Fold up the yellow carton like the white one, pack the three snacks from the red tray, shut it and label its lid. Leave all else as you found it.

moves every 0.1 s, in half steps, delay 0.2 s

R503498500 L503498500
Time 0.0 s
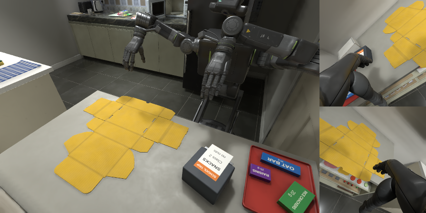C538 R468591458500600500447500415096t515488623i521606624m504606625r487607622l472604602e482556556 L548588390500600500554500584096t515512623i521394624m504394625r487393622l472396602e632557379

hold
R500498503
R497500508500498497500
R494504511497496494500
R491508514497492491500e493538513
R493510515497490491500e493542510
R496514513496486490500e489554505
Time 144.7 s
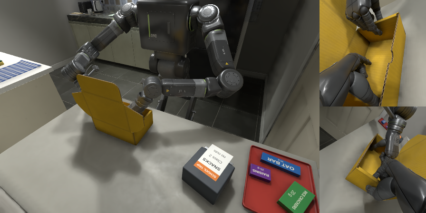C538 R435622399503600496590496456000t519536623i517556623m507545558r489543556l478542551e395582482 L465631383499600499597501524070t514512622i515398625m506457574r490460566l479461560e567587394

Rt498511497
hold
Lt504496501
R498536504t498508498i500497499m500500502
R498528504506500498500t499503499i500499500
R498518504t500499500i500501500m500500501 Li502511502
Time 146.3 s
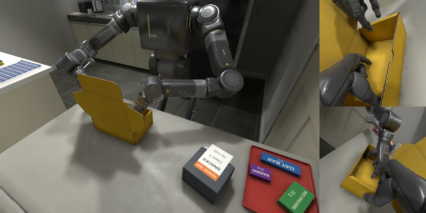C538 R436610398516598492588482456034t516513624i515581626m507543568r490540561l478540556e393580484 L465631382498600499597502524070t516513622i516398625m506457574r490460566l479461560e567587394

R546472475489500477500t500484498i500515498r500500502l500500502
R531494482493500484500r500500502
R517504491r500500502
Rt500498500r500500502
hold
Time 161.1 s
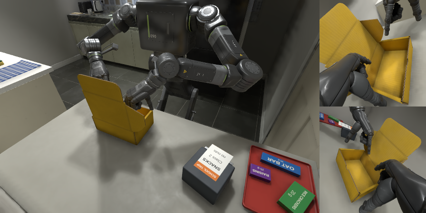C538 R441601409518597484526479406072t515488623i515606623m507544574r490540566l478539560e387580505 L478603377488599504596511524071t515512623i515395624m506457574r490460566l479461560e582575391

R546518437515488519500 L589476459508500527500
R541536426509494511500 L587478457508498527500
R528564440504498504500 L575482449509498525500
R514586463 L556486435507500520500
R505596486498500500500 L513496427503500514500
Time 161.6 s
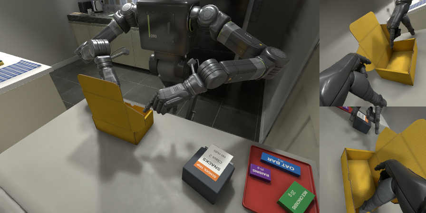C538 R453605395500600500540500408072t515488623i515606623m507544574r490540566l478539560e397580476 L501597366464593510591533527071t515512623i515395624m506457574r490460566l479461560e608568403

R498592498 L472506428502500506500
R496576504 L449512451
R498554504 L443512480
R500536504 L453508509
R502528504 L468504524e492500496
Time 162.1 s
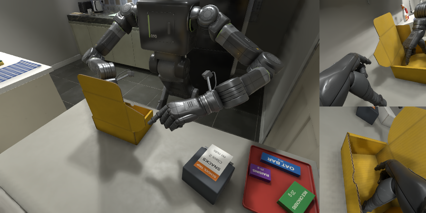C538 R455628389500600501540501408072t515488623i515606623m507544574r490540566l478539560e403589477 L502597348454588513586541528071t515512623i515395624m506457574r490460566l479461560e600574400

R500520504 L485502521
Rt501502501
Ri502500500
R498520506t502503501i502501500 L496500500
Rt503504501i503501500
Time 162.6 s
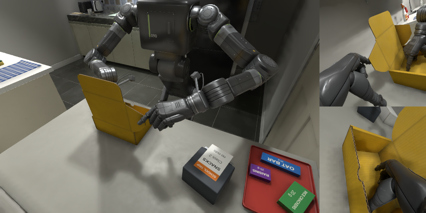C538 R455632389500600499540499408074t513486622i514605623m507544574r490540566l478539560e404590478 L495598351454588513587541528071t515512623i515395624m506457574r490460566l479461560e597575399

Rt503504502
R498520506
Rt503505502 L500498502
Ri503500500 L505498518502496502500
Rt503506502i503499500 L512498541502490502500
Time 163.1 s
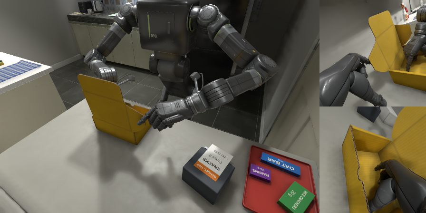C538 R455632389500600499540499408074t514486622i515605623m507544574r490540566l478539560e404590478 L495598351454588513587541528071t515512623i515395624m506457574r490460566l479461560e597575398

Ri503497501 L513500551502486504500
Ri502496502 L507500553504482504500
Rt503507502i502494502 L497500554504480504500i501499500
Ri502492503 L488498559504478506500
Rt503508503i502491503 L478500559504478506500
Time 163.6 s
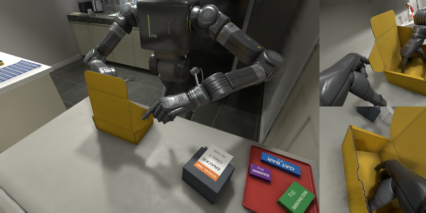C538 R455632389500600499540499408074t515486622i515605623m507544574r490540566l478539560e404590478 L498598360451586510582543538071t515512623i514395624m506457574r490460566l479461560e607571404

Ri502490503 L470500558504480506500e505530520
Rt503509503i502489503 L461500552502478506500e482572525
L451500545502476506500e460598530
Rt504510503i503489503 L444500537502474506500i503500500
Rt504511503i503488503 L440502526502474504500
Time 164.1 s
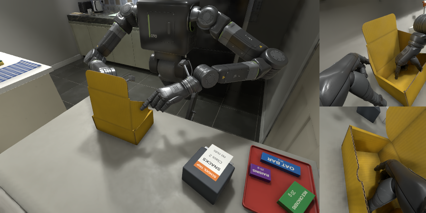C538 R455632389500600499540499408073t515485622i515604624m507544574r490540566l478539560e404591478 L492598375445583501570546554072t515512623i514394624m506457574r490460566l479461560e610575410

L439502516502472504500i504499500
L438504506502472504500i503496499
Rt503512504i502488503 L440504494502478502500
L447504481i502495498
L458504471500496498500i501496499
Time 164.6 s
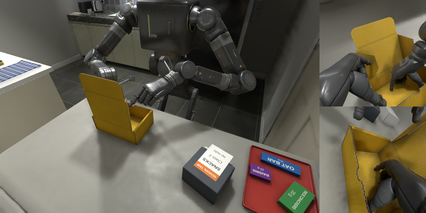C538 R455632389500600498540499408073t515486622i516603624m507544574r490540566l478539560e404591478 L478598381441580488552549570070t515512623i516397625m506457574r490460566l479461560e590601418

Rt503512503 L468504466
L480502473500500500500i500496499
Rt503512503 L491500485i499497499
Ri501488503 Li499498499
Rt503511503
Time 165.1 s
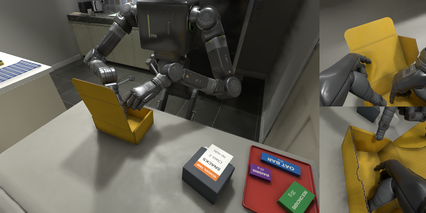C538 R455632389500600499540499408072t515486622i516603624m507544574r490540566l478539560e404591478 L468599374442580485548548573072t515512623i517394624m506457574r490460566l479461560e578605416

Rt503510503 L506500506i499498499
L517500521
Rt503509502 L532498530500502498500i498499500
Rt503508502 L550498529500510498500
L561498518500518498500
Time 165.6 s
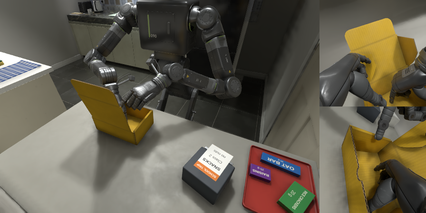C538 R455632389500600499540499408072t515486622i515603624m507544574r490540566l478539560e404591478 L469599376442580485548549573072t515512623i516393623m506457574r490460566l479461560e579606417

Rt502507502 L568498500500526496500i499500500
L563498486500528494500i500499500
Rt503506501 L554496475500526494500i501500500
L544498471500522496500
L536496466498522496500
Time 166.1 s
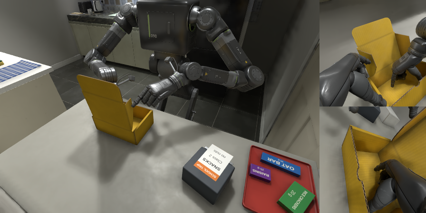C538 R455632389500600499540499408073t515486622i515603624m507544574r490540566l478539560e404591478 L485598379443582495561547563072t515512623i514394623m506457574r490460566l479461560e601591415

L526496472498516496500
L513498483
hold
hold
hold
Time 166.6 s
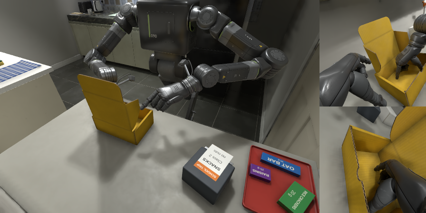C538 R455632389500600499540499408072t515486622i515603624m507544574r490540566l478539560e404590478 L494598373445584502572546552072t515512623i515394624m506457574r490460566l479461560e611572409

hold
hold
L496498500
hold
L496500500
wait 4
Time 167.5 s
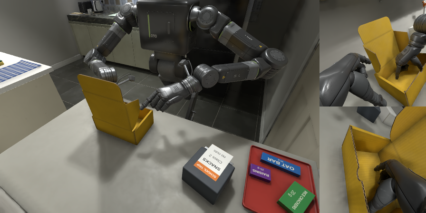C538 R455632389500600499540499408072t515486622i515603624m507544574r490540566l478539560e404590478 L493598373445584502572545553072t515512623i515394624m506457574r490460566l479461560e611573409

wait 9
Rt502506501
hold
hold
hold
Rt503507502
Rt502507502
hold
hold
Rt502506501
hold
hold
Rt502507502
hold
hold
R498498508 L522498493t500491502i500511502
R500472508t502506501 L549498485500498500500
R500436504i502490502e485470485 L566500474502490494500t500492501i500509501
R502408504t499497500i500504499 L562500470505482488500t500496500i500504500
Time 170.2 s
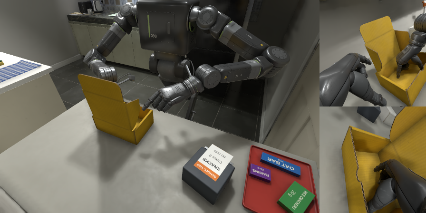C538 R455631390500600500540500408065t516491623i516597626m507544574r490540566l478539560e404590478 L497598372445584502572545553064t515508624i515400625m506457574r490460566l479461560e612571409

R499400510i499512497 L544500471505474484500t500497500
R495402522500498500500i498513497 L524502469505468482500t500499500i500503500
R485418545t499499500 L512502471505466482500t500493501i500508501m500500498r500500498l500500499
R474438567 L506500470505466482500t499500500i500501500m500499500r499500500l500501500e479530487
R453454575 L506500470505466482500t499500500i500497500m500500501
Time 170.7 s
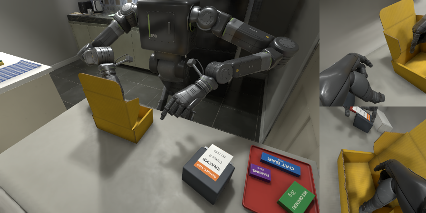C538 R455608393500600500540500409070t516488623i516604624m507544574r490540566l478539560e399582474 L509599363456590496564535569054t516501625i515408625m506457574r490460566l479461560e619563412

R436462568 L508500470507466482500t500502499m500500501r500500501l500500501
R420470555 L512502469507466482500
R411474543 L516502467507466482500
R407476538 L520504465507466482500
R408478536 L524502465505466482500
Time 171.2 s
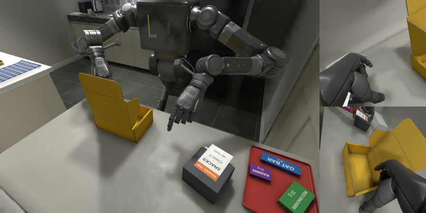C538 R439597409500600500541500409071t515488623i515606624m507544574r490540566l478539560e388575489 L513600354473596490543521588053t515500624i515407626m506456574r490460566l478461560e611571408

R410478535 L530502462505466484500
R418478533 L539502460507466486500
R434482528 L551502457507464486500
R453488519 L561502454507464488500
R475492509 L577500449505466490500
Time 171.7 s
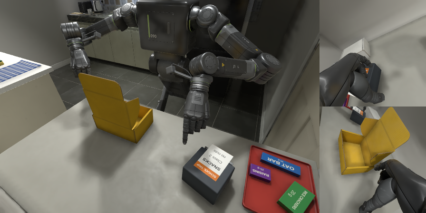C538 R416591418500600500541500409071t515488623i515606624m507544574r490540566l478539560e381567508 L522601344489599491515511598054t515500624i515407626m506456574r490460566l478461560e603575403

L590500445504468494500
L597498448502472498500
L601498450502474500500e535470514
L601498452502474500500e531468512
L599498454502474500500
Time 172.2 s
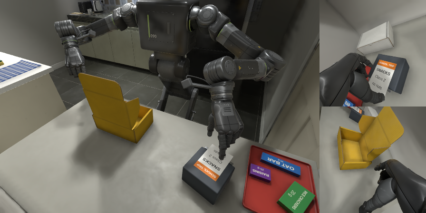C538 R412590420500600500541500409071t515488623i515606624m507544574r490540566l478539560e380565512 L544602330497600493486506599054t515500624i515407626m506456574r490460566l478461560e605572403

L599498452502474500500
R500500502 L599496452502476500500
L599496452502476500500
L599498452500476500500
L599500452500474500500
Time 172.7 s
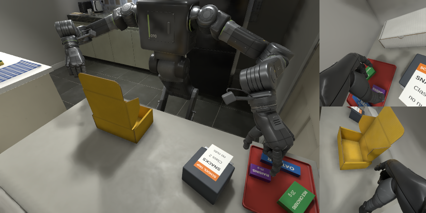C538 R412590420500600500541500409071t515488623i515606624m507544574r490540566l478539560e380565512 L571602317497600496464503593054t515500624i515407626m506456574r490460566l478461560e611565405

L595508454502474498500
L579532461504480498500
L558558471504484496500
L533562484504492496500
L510552495502498496500
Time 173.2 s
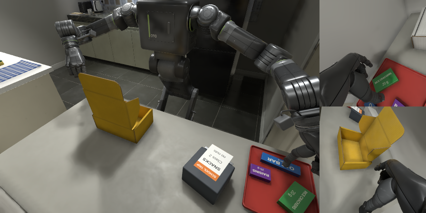C538 R412590420500600500541500409071t515488623i515606624m507544574r490540566l478539560e380565512 L595607305498600498445500584054t515500624i515407626m506456574r490460566l478461560e608565402

L500528500
hold
hold
L498498504500500500500
hold
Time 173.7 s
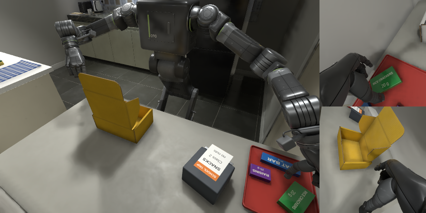C538 R412590420500600500541500409071t515488623i515606624m507544574r490540566l478539560e380565512 L598616303500600500443500582054t515500624i515407626m506456574r490460566l478461560e604569401

hold
R498498504 L500496502
R498498508 L500494502
hold
hold
hold
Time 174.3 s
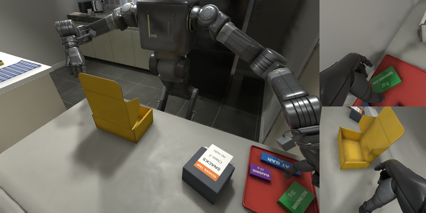C538 R412590420500600500541500409071t515488623i515606624m507544574r490540566l478539560e380565512 L598616303500600500443500582054t515500624i515407626m506456574r490460566l478461560e604569401

L498516500
L498536500
L498546500
L498544500
L498540500
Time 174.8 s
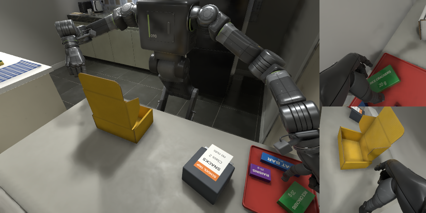C538 R412590420500600500541500409071t515488623i515606624m507544574r490540566l478539560e380565513 L598621303500600500443500582054t515500624i515407626m506456574r490460566l478461560e603570401

L500532500
L500516502
hold
hold
hold
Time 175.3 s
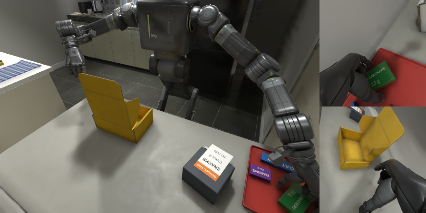C538 R412590420500600500541500409071t515488623i515606624m507544574r490540566l478539560e380565513 L598630303500600500443500582054t515500624i515407626m506456574r490460566l478461560e601574401

Lt500496500i500502500
Lt500494500i500504500
hold
Lt500495500i500504500
Lt500495500i500504500
Lt500495500i500504500
Lt500495500i500504500
Lt500496500i500504500
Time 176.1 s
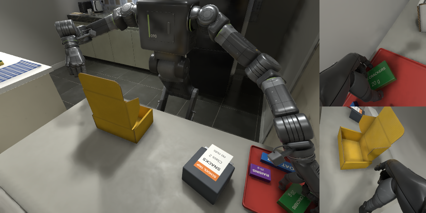C538 R412590420500600500541500409071t515488623i515606624m507544574r490540566l478539560e380565513 L598630303500600500443500582043t515493624i516412626m506456574r490460566l478461560e601574401

Lt500496500i500504500
Lt500497500i500504500
Lt500497500i500504500
Lt500501500i499500500
Lt500496500i500504500m500500499r500500499l500500499
Lt500492499i500508499m500500497r500500497l501500497
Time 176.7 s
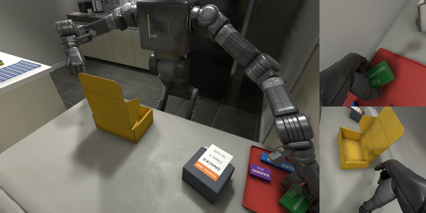C538 R412590420500600500541500409071t515488623i515606624m507544574r490540566l478539560e380565513 L598630303500600500443500582034t515487624i516419626m506456574r490460566l478461560e601574401

L498492502t501488499i501511499
L498470502m500500497r500500497l501499497e510484499
L498444502498500502500t500487499i501512499m500500497r500500497l501500497
L494420506496500502500m500500497r500500497l501500498
L485406511496502502500m500500497r500500497l500500498
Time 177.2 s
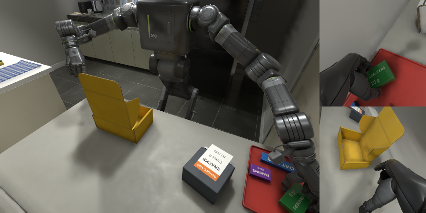C538 R412590420500600500541500409071t515488623i515606624m507544574r490540566l478539560e380565513 L598628303500600500443500582032t515485624i515420625m506456571r490460563l479461557e601573401

L467406520496508502500m500500497r500500497l500500498
L446420529496514502500
L425442540498520500500i501513498m500500497r500499498l500499498
L411464547498522500500
L405484550498524500500
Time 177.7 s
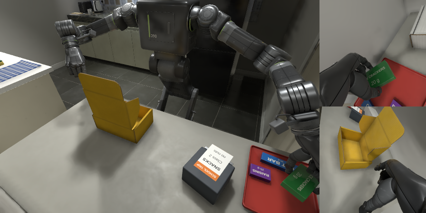C538 R412590420500600500541500409071t515488623i515606624m507544574r490540566l478539560e380565512 L591606306498600496448503585031t515484625i515421626m506456567r490460559l479461553e608566403

L401494552498526500500m500499498r499499499l500499499e508500506
L399498552498526500500
L401498552498524500500
L401498552500524500500t501488498i501511499r500499499l500499499
L399498552500526500500
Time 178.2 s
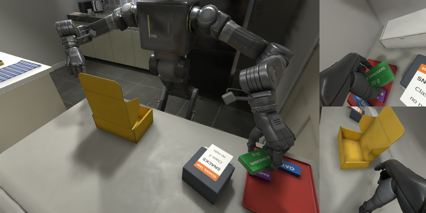C538 R412590420500600500541500409071t515488623i515606624m507544574r490540566l478539560e380565512 L566601319498600494468505595031t515485625i515421625m506455563r490459557l478459552e611566405

L399498552498526500500
L401498552498526500500
L401498552498526500500
L403498552498524500500e461522482
L406498558498524500500
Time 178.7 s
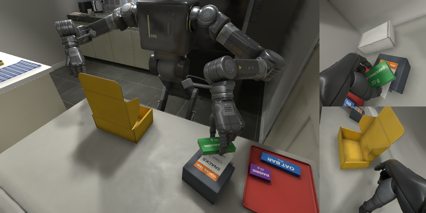C538 R412590420500600500541500409071t515488623i515606624m507544574r490540566l478539560e380565512 L539602333497600493490507599031t515484624i515421625m506455563r490458556l478458551e604572402

L410498567498526500500
L417498577496528500500
L425498584496528500500
L436498590496526500500
L442500597496524500500
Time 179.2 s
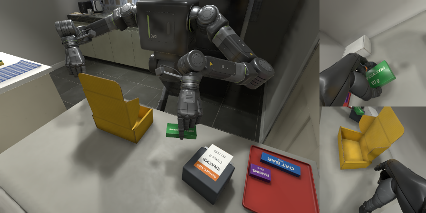C538 R412590420500600500541500409071t515488623i515606624m507544574r490540566l478539560e380565512 L515601349496599491514510599031t515484624i515421625m506455563r490458556l478458551e594578398

L446500599496524500500e470520498
L446498597496524500500
L436498590496520500500
L423500579496516500500
R500498500 L412498563498510500500
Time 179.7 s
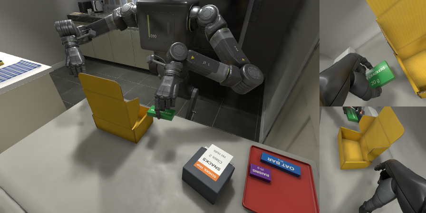C538 R412590420500600500541500409071t515488623i515606624m507544574r490540566l478539560e380565512 L499601374494599487536514592031t515484624i515421625m506455563r490458556l478458551e585585398

L403500548e386520493
L402506522504502498500
L410514496
L435520476506500498500
L466518468506500498500
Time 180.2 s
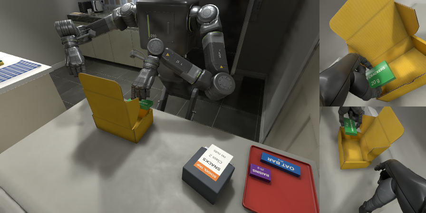C538 R411590420500600500541500409071t515488623i515606624m507544574r490540566l478539560e380565512 L475602389494599487544515589031t515484624i515421625m506455563r490458556l478458551e558591396

L489510475
L501502490
hold
hold
hold
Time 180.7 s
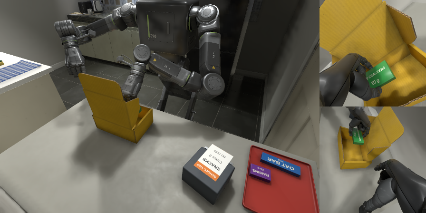C538 R411590420500600500541500409071t515488623i515606624m507544574r490540566l478539560e380565512 L465606384496599490544511589031t515484624i515421625m506455563r490458556l478458551e550591397

hold
L504498500
L506498498
hold
L504498500
hold
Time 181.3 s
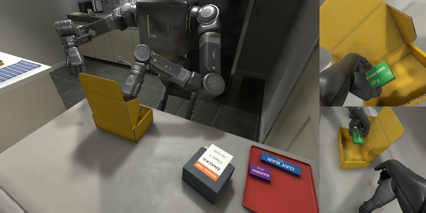C538 R411590420500600500541500409071t515488623i515606624m507544574r490540566l478539560e380565512 L465606383495599490544511589031t515484624i515421625m506455563r490458556l478458551e551591397

hold
L498520500506500498500
L494544500510500495500
L494564500510500495500
L498574500510500495500e507518512
L502570500508500496500e511516513
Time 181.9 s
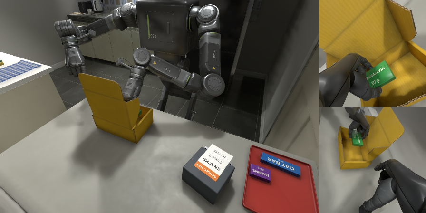C538 R411590420500600500541500409071t515488623i515606624m507544574r490540566l478539560e380565512 L465611383497600494544506590031t515484624i515421625m506455563r490458556l478458551e551592398

L502556500e511514513
L502540500
L504530500
hold
L502502500
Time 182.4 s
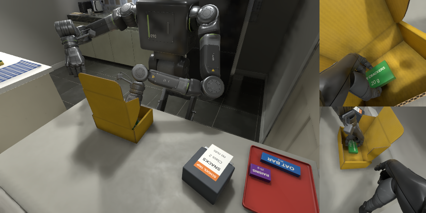C538 R411590420500600500541500409071t515488623i515606624m507544574r490540566l478539560e380565512 L464627383500600500544500590031t515484624i515421625m506455563r490458556l478458551e553597401

L502498502
hold
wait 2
Lt500494499i501506499
Lt501500500i500501500
Lt500501500i500499500
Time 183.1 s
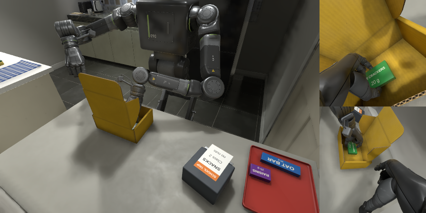C538 R411590420500600500541500409071t515488623i515606624m507544574r490540566l478539560e380565512 L464629384500600500544500590031t515484624i515421625m506455563r490458556l478458551e553597402

Lt500501500i500498500
Lt500502500i500498500
Lt500502500i500498500
Lt500506500i500495500m500501504r500500503l501502502
Li500496500m500502507r500501504l500501503
